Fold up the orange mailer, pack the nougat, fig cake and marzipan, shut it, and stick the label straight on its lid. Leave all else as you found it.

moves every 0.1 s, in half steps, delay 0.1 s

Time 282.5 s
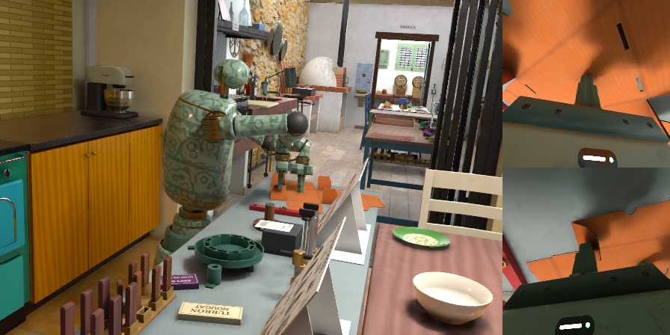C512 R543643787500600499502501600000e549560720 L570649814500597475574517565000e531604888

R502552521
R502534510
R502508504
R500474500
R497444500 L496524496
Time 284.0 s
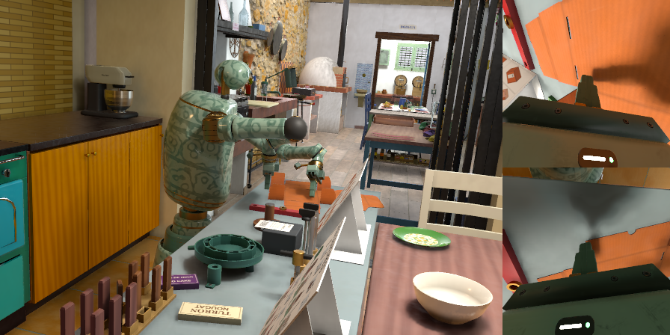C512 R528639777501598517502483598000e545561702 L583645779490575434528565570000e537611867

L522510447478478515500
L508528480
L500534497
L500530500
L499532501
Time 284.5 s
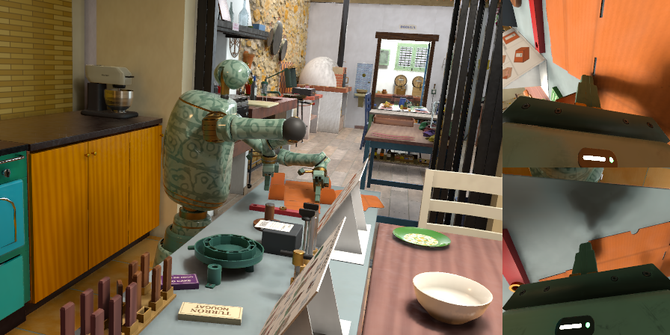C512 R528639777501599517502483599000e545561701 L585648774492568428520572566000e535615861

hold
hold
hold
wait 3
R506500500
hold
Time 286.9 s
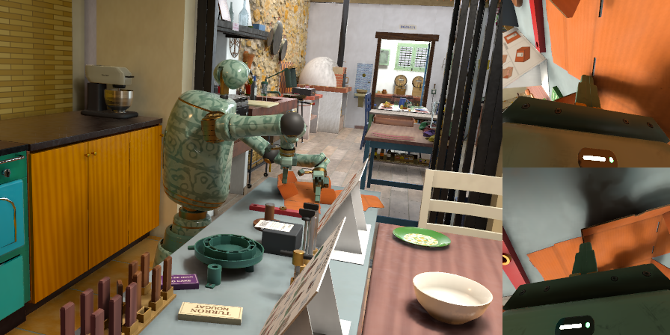C512 R551631778501598517507483598000e544557699 L585648774492568427520573565000e535615861

R533490481
R511456470 L496524502
R504462455494500500500 L496504502507498501500
R509498440489500501500 L490484502506494503500
R516528420482500502500 L473480503502484507500
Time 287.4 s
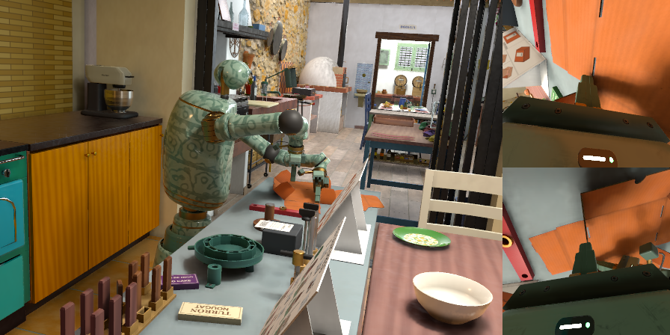C512 R556626771501599515507485599000e540553693 L585647774492569428519572567000e535615863

R518542403477500501500 L453484504499472510500
R519548396477500501500 L441494506498462514500
R521550394477500501500 L435496506495458517500
R521552394476500503500 L432498506495456517500
R519548401477500501500 L437500507495460517500
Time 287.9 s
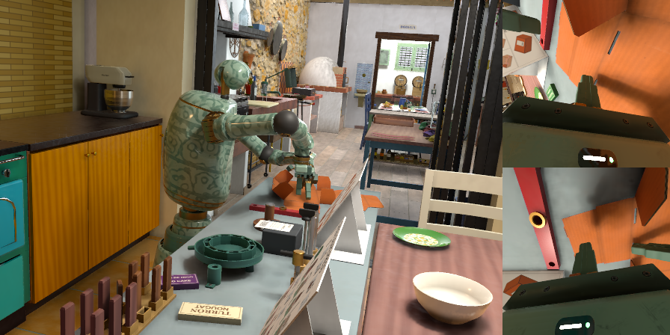C512 R561637745500600496507504600000e535555685 L572645775506567426490574567000e526620876

R513530436484500499500 L459512503496474513500
L483526501
L497532500
L500528500
R500502500 L499528501
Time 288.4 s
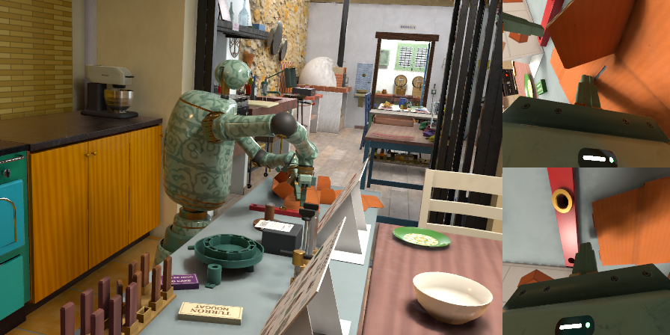C512 R563642735500599487507513599000e534555683 L565647776514566426475575561000e521624878

hold
hold
hold
hold
hold
R500516503 L500526500
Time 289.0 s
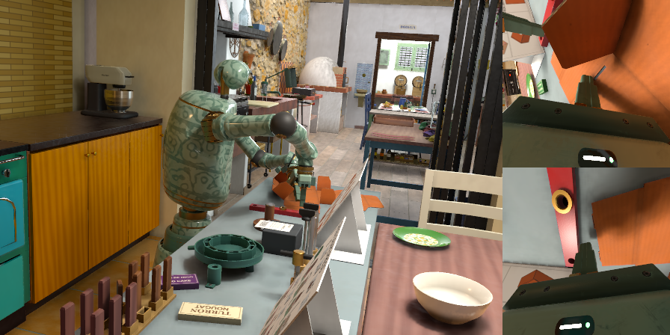C512 R563642734500599487507513599000e534555683 L565648776514565425475576561000e520625878

R500532503
R500540503 L500528500
R499538504
R496524516
R496508526
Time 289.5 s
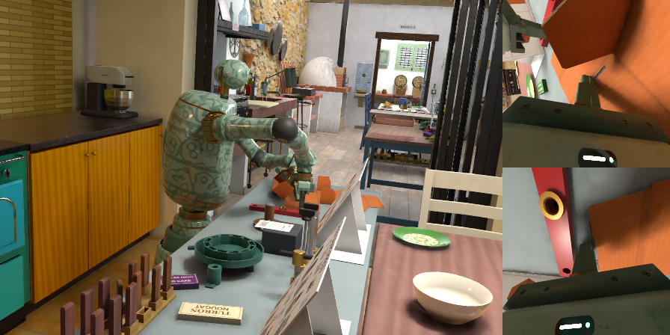C512 R563650736500599487507513599000e537560686 L565648776514565425475576561000e520625878

R498502523
R501498514
R499488513
R501476514
R502462521504498501500
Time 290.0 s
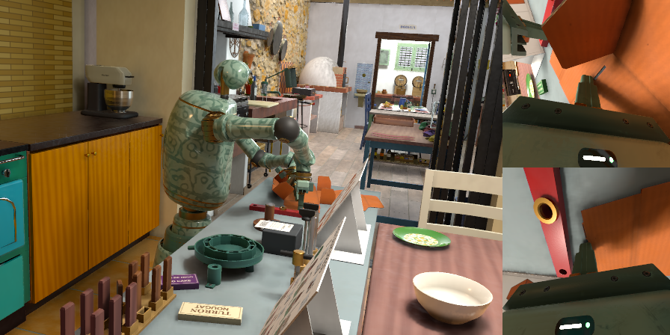C512 R562647738500599486508514599000e538559687 L565648776514565425476576561000e520624879

R503452532507498501500
R506452546514498499500
R505460551517498499500
R505470539517500499500
R507474531514500499500
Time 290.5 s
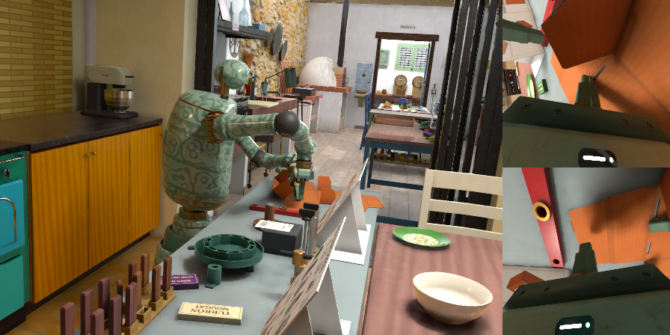C512 R563637749500600496507504600000e537555688 L565648776514565425476576561000e520625879

R525460520511500494500
R549444512511500488500
R575458519512500484500
R597486537513500480500
R607504546512500478500
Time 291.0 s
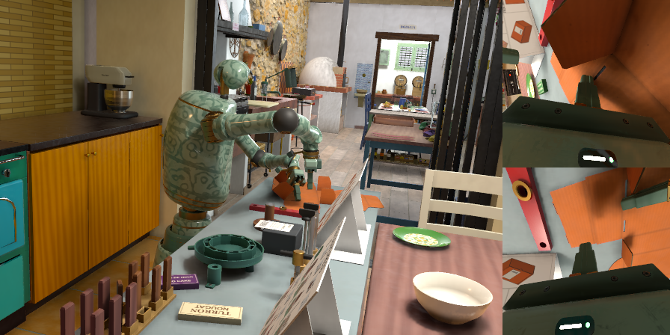C512 R577628754511599506507493600000e538553690 L565648776514565425476576561000e520625879

R608506547512500478500
R606506547510500480500
R606508550511500483500
R600518553506500487500
R587524553
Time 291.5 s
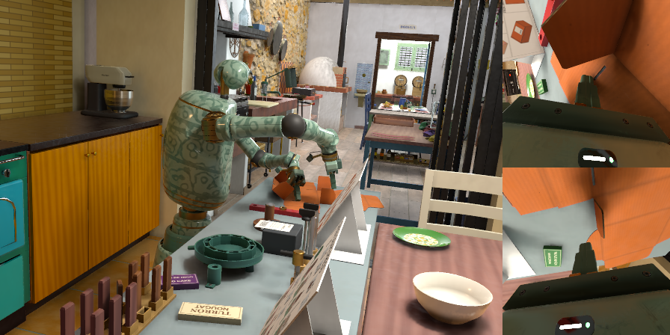C512 R604629768526595514505484599000e546560704 L565648776514565425476576561000e520625879

R554520536
hold
R504502501
hold
R500504494
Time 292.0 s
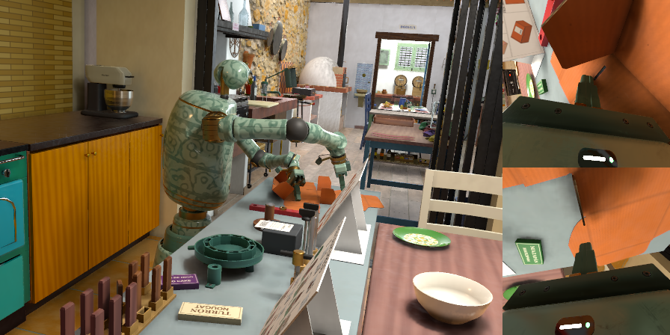C512 R611632772527595515505483598000e548563712 L565648776514565425476576561000e520625879

R491512462500500506500
R480520430501500511500
R462520422496500513500
R442518433492500515500
R426514441488500516500
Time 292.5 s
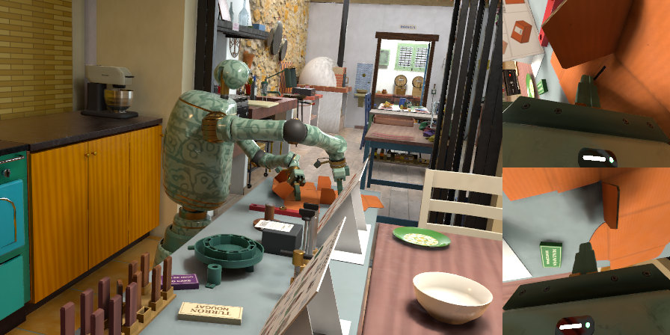C512 R603635758520597512506486599000e545562700 L565648776514565425476576561000e520625879

R415512442485502516500
R410512442482502516500
R405514446482500516500
R406514449484500515500
R406516452484500515500
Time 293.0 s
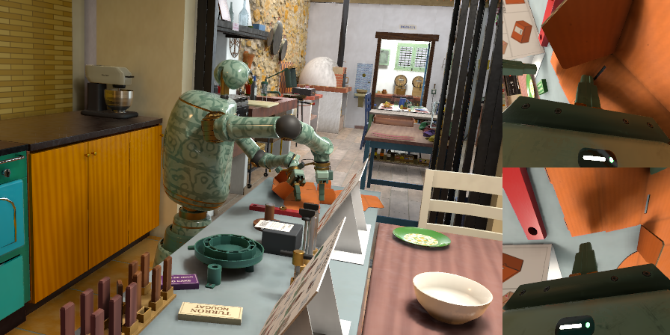C512 R579638744507600498508501600000e538557688 L565648776514565425476576561000e520625879

R412518457482502514500
R425520464484502512500
R451530477
R475540488496500504500e504512504
R493546496
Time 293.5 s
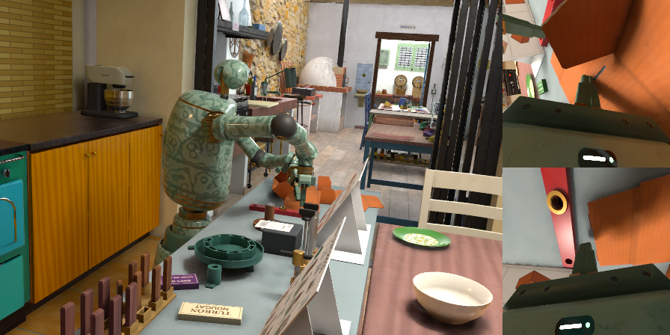C512 R563645736500599488508512599000e535558684 L565648776514565425476576561000e520624879

R500544500
R501530499
R501512499
hold
hold
R503506514
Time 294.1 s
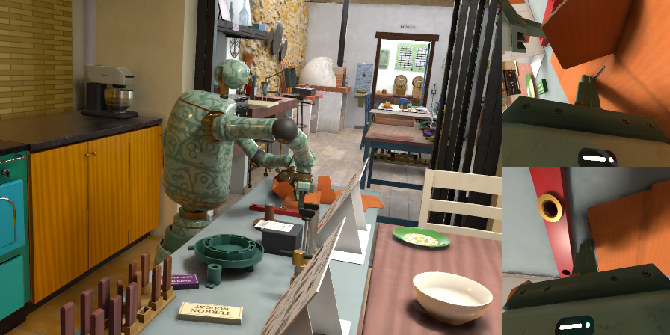C512 R562650736499599488508512599000e536560685 L565648776514565425476576561000e520624878

R504504525
R505502527
R504500517
R503492514
R505480515
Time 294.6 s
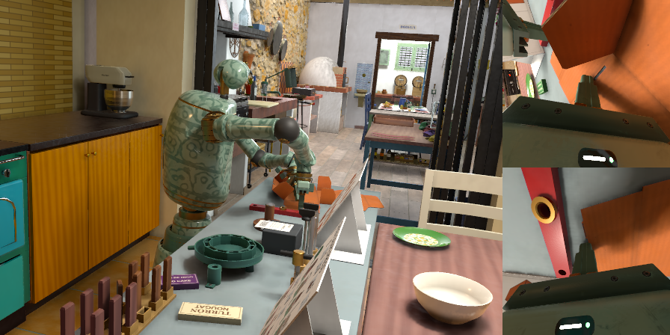C512 R563650738499599486508514599000e538560688 L565648776514565425476575561000e520624879

R504466520
R506458529
R506454541511498499500
R507454549518498498500
R505464545518500498500
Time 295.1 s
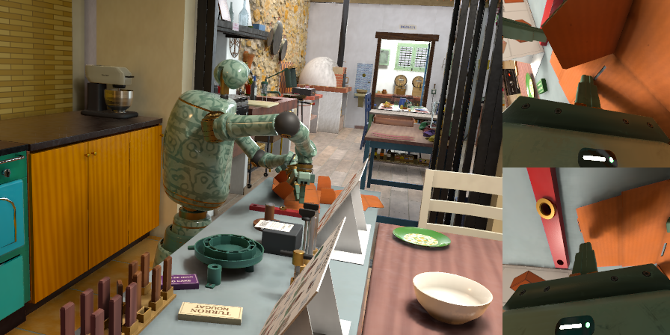C512 R563639745500600491507509599000e538555689 L565648777514565425475576561000e520624879

R507470536515500498500
R522456523514500494500
R537440510512500490500
R528456502508500491500
R513484498
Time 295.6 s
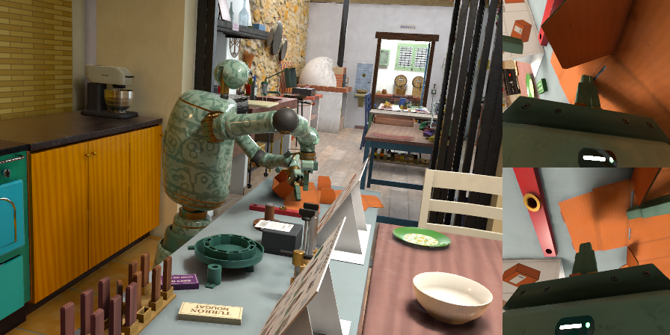C512 R568627751506600502507497600000e536551687 L565648777514565425476575561000e520624879

hold
hold
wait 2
R501504499
hold
hold
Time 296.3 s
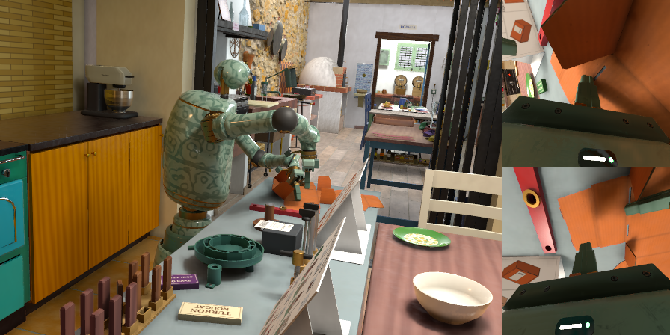C512 R568628751506600502507497600000e535551686 L565648777514565425475575561000e520624879

hold
R491530468492494506500
R481558437484488512500
R478568429482486514500
R482562440484488512500
R488554462
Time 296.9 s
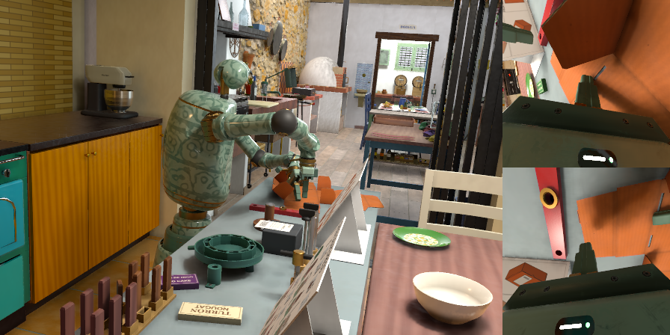C512 R564640738498600491498509600000e535555684 L565648777514565425475575561000e520624879

R495550482
R501546493
R500544497
R501528499
R501510501
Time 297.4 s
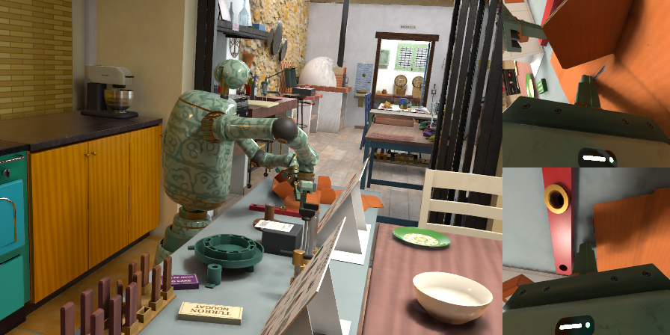C512 R563650736497599489498511599000e536561685 L565648777514565425476575561000e520624879

R503508511
R504506520500498500500
R504500522501498496500
R504494517502498489500
R503490511506496476500
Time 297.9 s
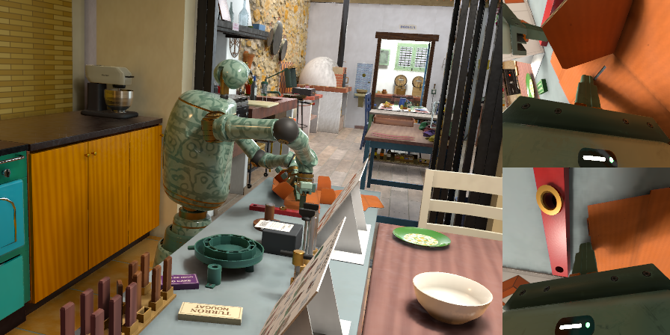C512 R564650738500599488498512599000e537560686 L565648776514565425475576561000e520624879

R502486510511496467500
R502488513514498464500
R502490513513502465500
R501492514511514473500
R498494514512524484500
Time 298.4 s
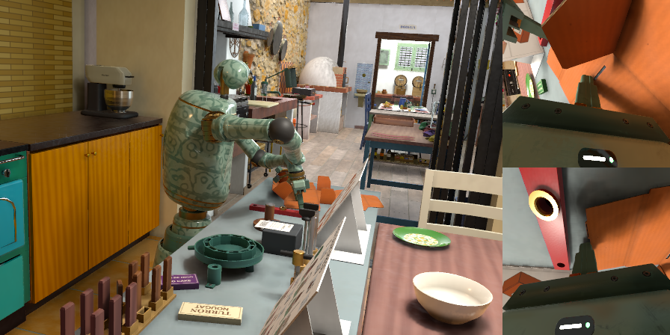C512 R564648738528596494502506600000e532561680 L565648776514565425476575561000e520624879

R499496513510518492500
hold
hold
R501480520
R501464531
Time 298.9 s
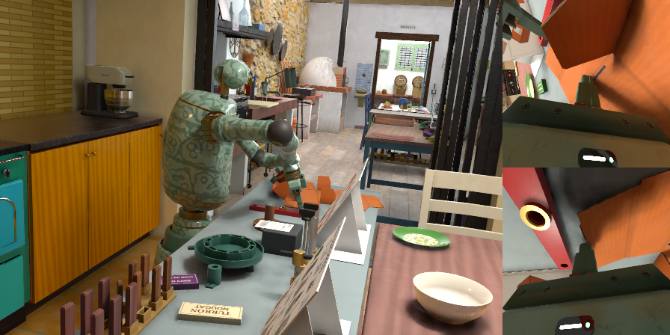C512 R564647739533594494514502599000e532561680 L565648776514565425476575561000e520624879

R502458542
R504464549
R505474554
R508484548504496501500
R506502497500502500510 L503502500500500500500
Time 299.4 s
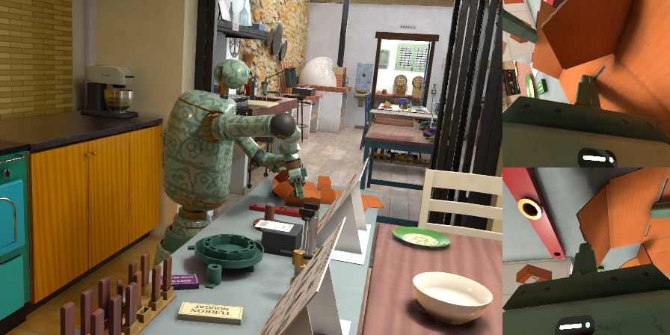C512 R564637746532594494513502599000e535556684 L565648776514565425476576561000e520624879

R505492494500500500505
R501494499500500500500
R499498501
L500506500
hold
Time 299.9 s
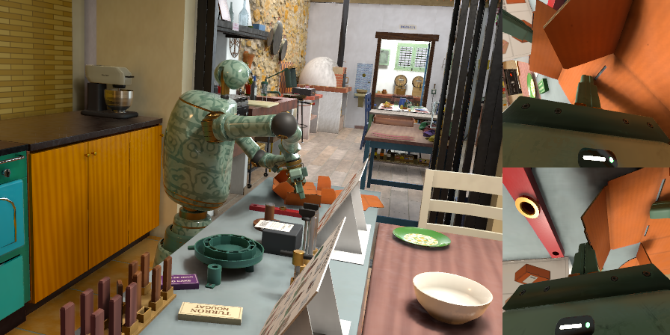C512 R564637746532594493513502599000e535556684 L565647777515564425476576561000e520624879

R500498494 L500516500
R501494487 L500528500
R513476495507494501500 L500532500
R529456510516486506500
R548460525516488506500
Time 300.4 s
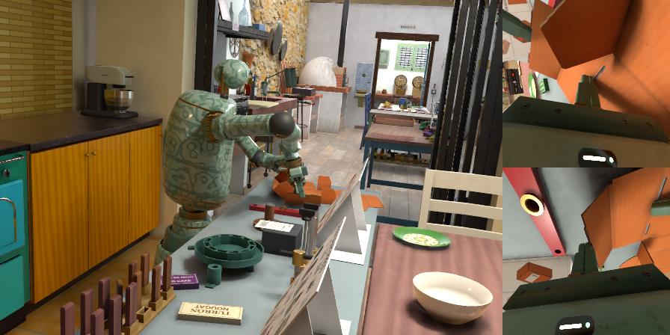C512 R567632745531595500509498600000e531554680 L565648776515563424477577559000e519625879

R563476535513494504500
R573492545509498502500
R582498550509498502500
R586502551510498501500
R587502553510498501500
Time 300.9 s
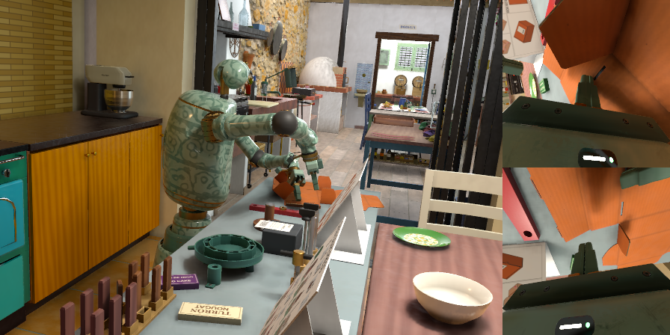C512 R583628756528596509506489599000e538556690 L565648776515563424477577559000e519625879

R586504554510498501500
R586508554
R586516554504500498500
R580524554
R553522537
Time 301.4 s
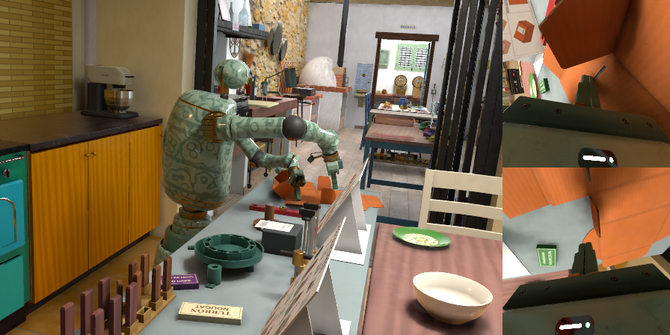C512 R607631772527595515505483598000e548562709 L565648776515563424477577559000e519625879

R522512515
R506502500
R501502499500500500500
hold
R501504499500500500513
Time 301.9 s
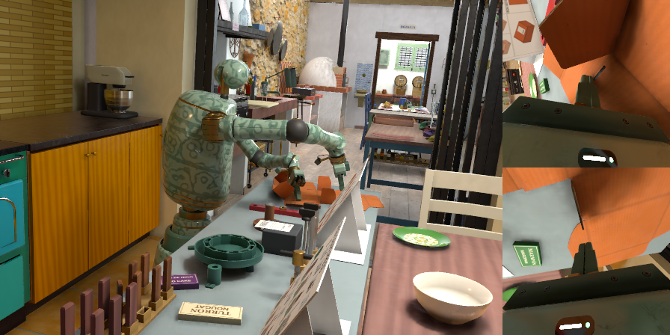C512 R610632774527595515505483598000e548564712 L565648776515563424477577559000e519625879

R500510500
R497520503500500500488
R495528506
R493528505
R486518503
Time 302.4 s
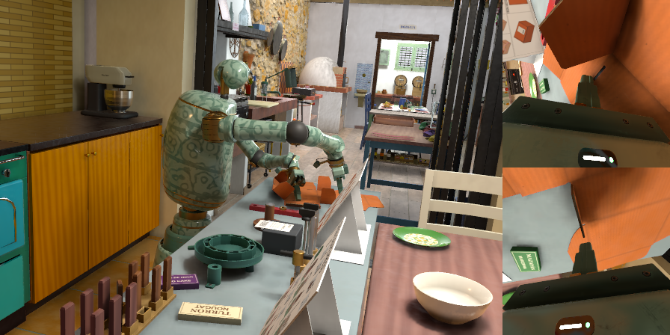C512 R608637775527595515505483598000e549566712 L565648776515563424477577559000e519625879

R475508501
R469494501
R469484501
R462484503
R456484503
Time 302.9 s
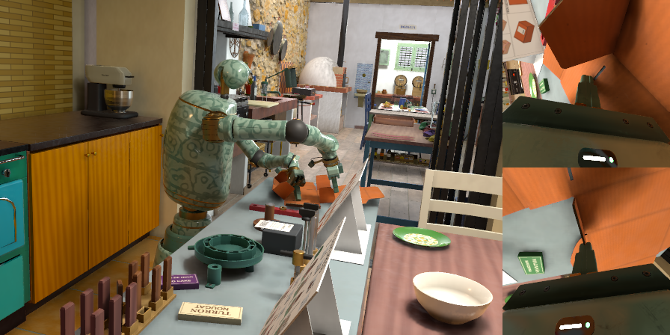C512 R602634775529594515504483598000e547563708 L565648776515563424477577559000e519625879

R451486504500500506500
R448488504
R446490503
R443498503
R445504501
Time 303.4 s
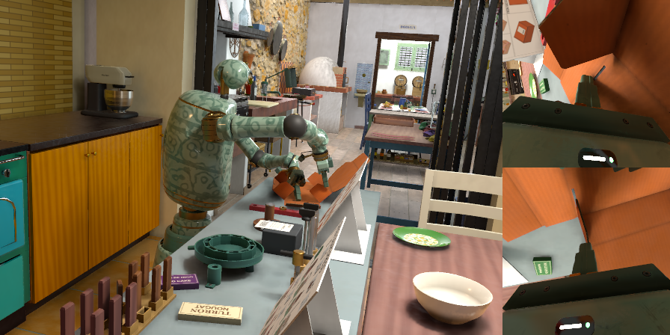C512 R590630776529595515505482598000e545558703 L565648776515563424477577559000e519625879

R443510500
R446520500
R453526501
R469526501
R487522499 L500528500
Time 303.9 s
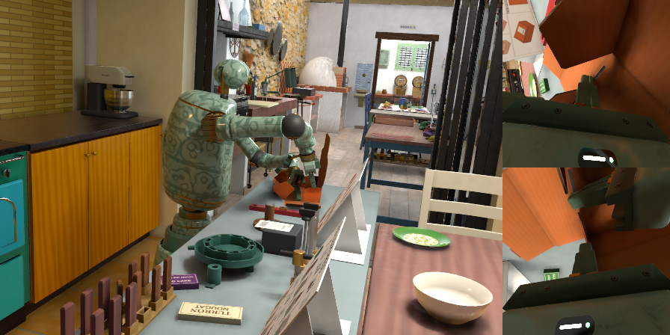C512 R577633776528595515505483598000e545559701 L565648776515563424477577559000e519625879

L497514500509500505500
L497496503512502508500
L500480533523506505500
R500512497 L505470572534512498500
L510462596539514495500
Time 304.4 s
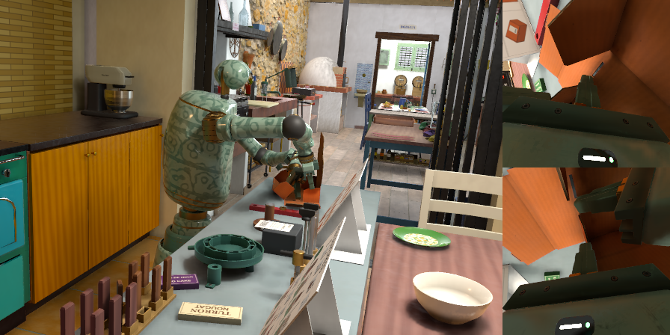C512 R577634777528595516505482598000e545559701 L565643786511576436480565573000e525618883

L508460602542516495500
L498456601544518499500
L486452598544518505500
L478448596543516506500
L473448595543516506500
